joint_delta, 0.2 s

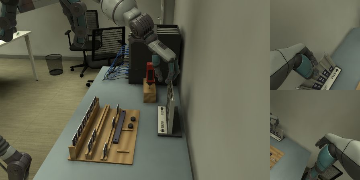R joints 16 124 23 119 102 -57 45, 605 -339 1339, 0 0 -100, 100 0 0, 119, tips 21 -14 152, 30 130 154, 6 130 155. L joints 129 39 -123 90 80 -33 36, 866 158 1027, 6 -1 -100, -91 41 -6, 15, tips 21 -40 154, 30 -75 154, 6 -76 154. Torso joints 489. Base. Camera 808 -720 1433, -7 88 -47, 100 8 0

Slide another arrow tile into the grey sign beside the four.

R500500500500500500500500t500500500 L484524526498608508306501t500501500i500500500 B500500500
